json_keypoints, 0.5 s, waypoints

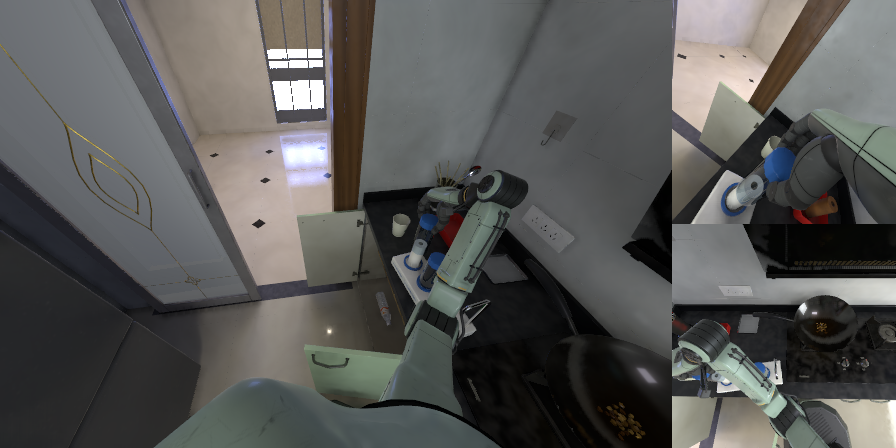R 664 259 266, 4 7 -100, 48 87 8, 50, tips 20 21 149, 31 90 150, 8 91 150, -14 51 68. Base. Camera 84 62 765, 48 54 -69, 75 -66 0
{"arm": {"points": [658.7, 250.0, 385.8, 647.2, 228.2, 263.3, 681.0, 289.0, 269.2], "thumb": [19.5, 21.4, 148.7], "index": [31.3, 90.0, 150.2], "middle": [7.7, 90.5, 149.8], "ring": [-13.5, 51.0, 67.5]}, "base": [0.0, 0.0, 0.000]}

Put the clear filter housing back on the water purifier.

{"arm": {"points": [658.1, 250.1, 314.5, 650.1, 234.9, 192.6, 676.7, 282.6, 197.3], "thumb": [20.7, 44.5, 143.7], "index": [29.7, 77.2, 148.2], "middle": [7.5, 79.4, 146.7], "ring": [-13.5, 51.1, 67.5]}, "base": [0.3, 0.0, 0.000]}
